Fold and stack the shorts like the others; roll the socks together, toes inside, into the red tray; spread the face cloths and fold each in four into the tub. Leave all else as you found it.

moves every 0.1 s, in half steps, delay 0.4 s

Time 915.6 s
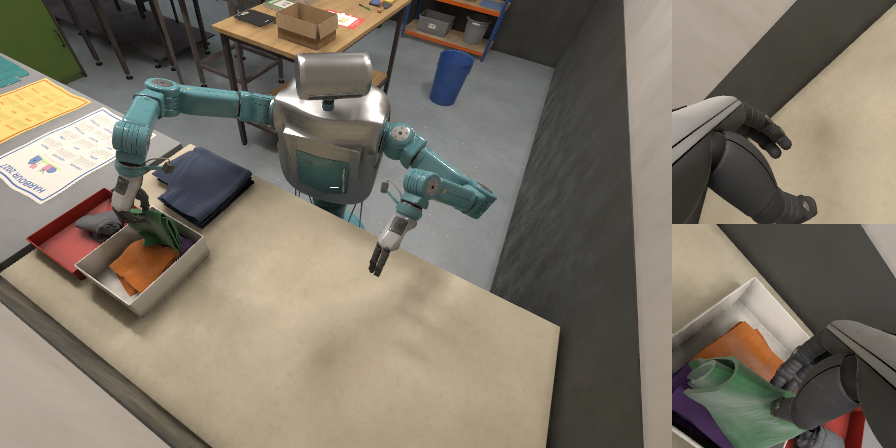C552 R380677390502598521451520415006t508538623i520556624m505562625e378636471 L540671359490598482546521586055t515488624i521418625m505418625e616665412

R481520467507500495500
R482522466507500495500
R481526464502500494500
R480528466502500494500
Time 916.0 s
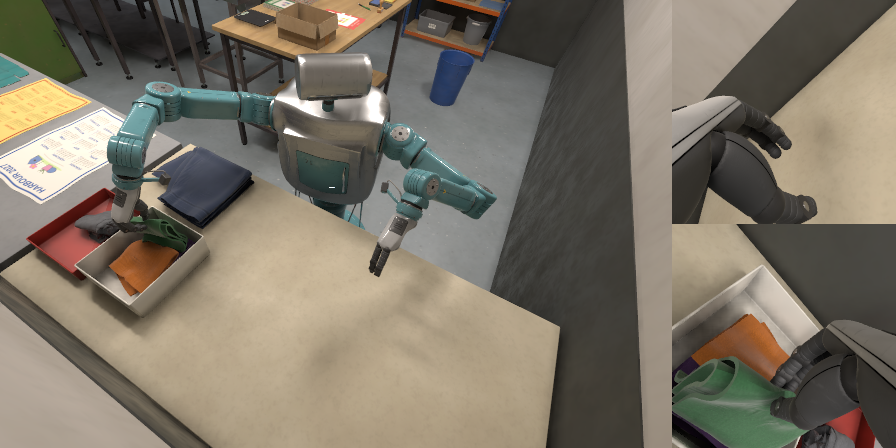C552 R378682387505596526452525416006t508538623i520556624m505561625e380637467 L540671359490598482546521586055t515488624i521418625m505418625e616665412

R481530470502502494500
R483532471498502496500
R484532473497502497500
R487532475497502497500
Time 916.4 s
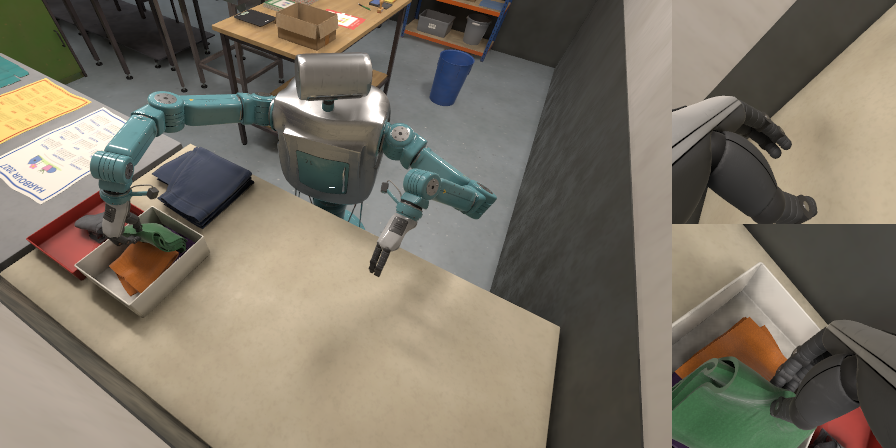C552 R373687379510595530453531417006t508538623i520556624m505561625e386641455 L540671359490598482546521586055t515488624i521418625m505418625e615665412

R490530478497502497500
R491526484497502497500
R491524486497502497500
R495520490
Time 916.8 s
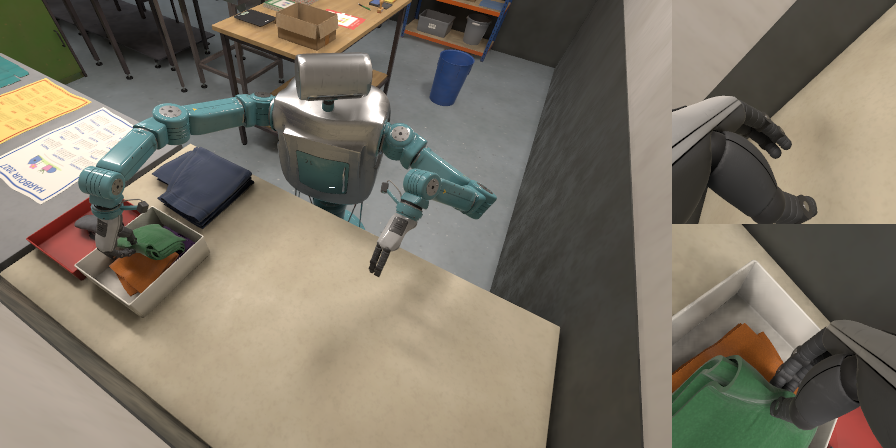C552 R370694373513594530453533418006t508538623i520556624m505561625e391645448 L540671359490598482546521586055t515488624i521418625m505418625e615665412

R497516495
R498508496500500500500
hold
hold
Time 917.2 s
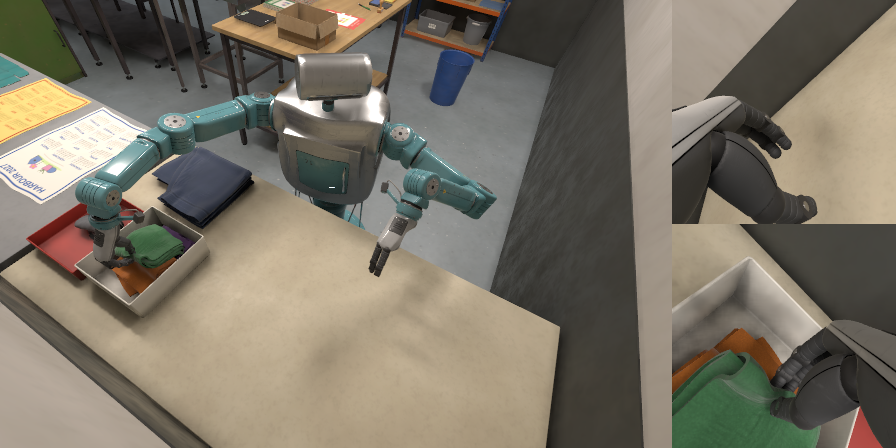C552 R368699370516595528453532418006t508538623i520556624m505561625e394648445 L540671359490598482546521586055t515488624i521418625m505418625e615665412

hold
hold
hold
hold
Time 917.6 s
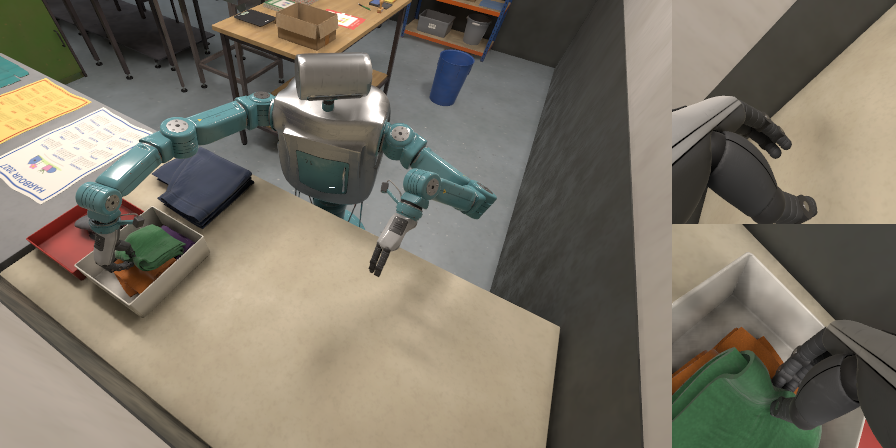C552 R368701369516595528453532418006t508538623i520556624m505561625e395650443 L540671359490598482546521586055t515488624i521418625m505418625e616665412

hold
R492500501
R485500502501498499500t509515495i500494498m500494498
R489502501t508502499i500501500m500498499
R496502499500500500500t507496501i501505501m499500500
R499500499496500502500t507491501i500509501m499504500
R497500497493500505500t506494501i500505501m500502500
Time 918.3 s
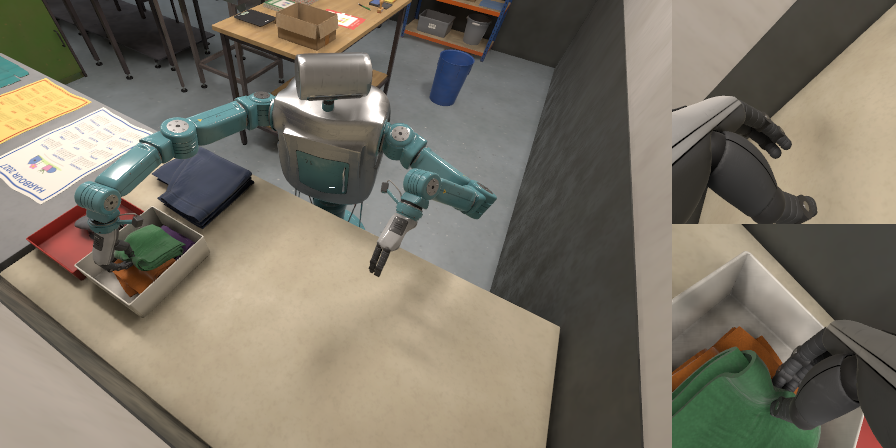C552 R366701369516594528453533418006t508538623i521556624m505561625e396650442 L540671359490598482546521586055t515488624i521418625m505418625e616665412

R496500496488500508500t504490500i500509500m500507500
R497500495485500508500t502496500i500502500m500502500
R497500495484500509500t500494500i500505500m500505500e467490540
R497500495484500509500t499499500i500501500m500502500
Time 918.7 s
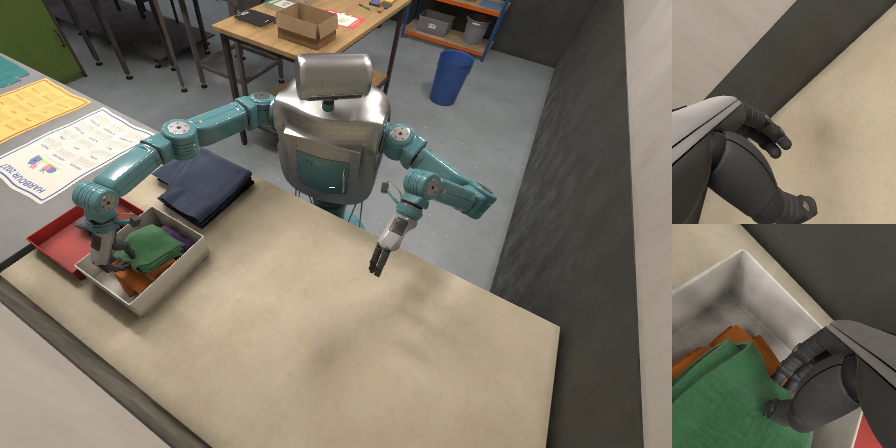C552 R365701369516595527453531417017t514531624i521563625m504563625e396650442 L540671359490598482546521586055t515488624i521418625m505418625e616665412

R497498495484500509500t499497500i500503500m500504500
R495500493482500508500
R495498493482500508500t499499500
R497494497485500508500t499499500i500501500
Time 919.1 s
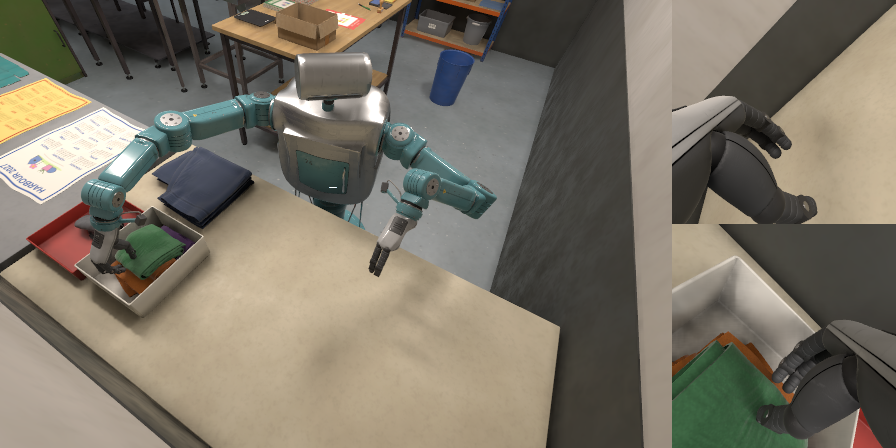C552 R364701367509598517451519415029t516525625i521568625m504568625e389649450 L540671359490598482546521586055t515488624i521418625m505418625e616665412

R500486500485500508500
R501476499486500506500t500498500i500502500m500502500
R501466501489500506500
R501458501492500506500i500502500m500502500
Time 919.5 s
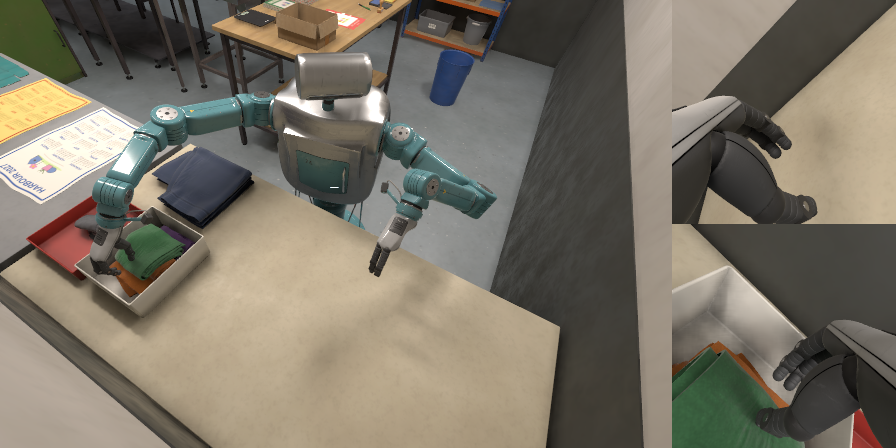C552 R363701365503600504451505413033t516523625i521571625m504571626e384649456 L540671359490598482546521586055t515488624i521418625m505418625e616665412

R503450505495500503500t500496500i500504500m500504500e495478514
R506444508496500502500t500498500i500502500m500502500e497472519
R509440516496500502500t500494500i500505500m500505500
R513440522496500502500t500498500i500501500m500501500
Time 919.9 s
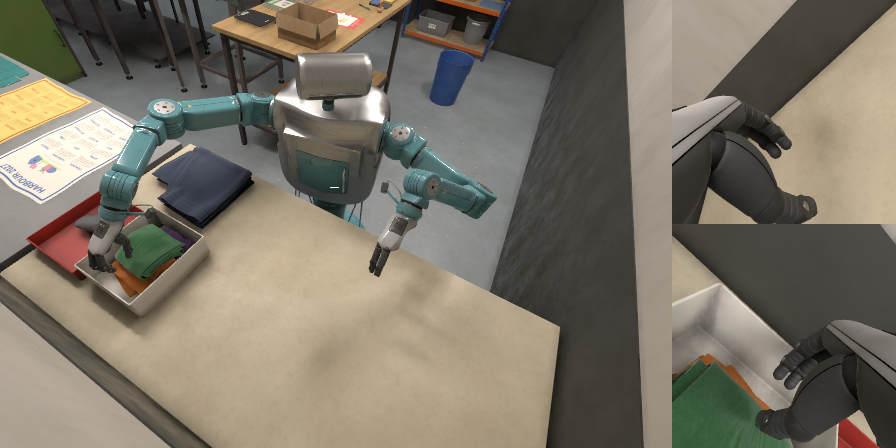C552 R363694365497600495451494413037t515521625i521573625m504573626e381646462 L540671359490598482546521586055t515488624i521418625m505418625e616665412

R519440527t500493500i500506500m500506500
R520446529t500495500i500505500
R512466519
hold
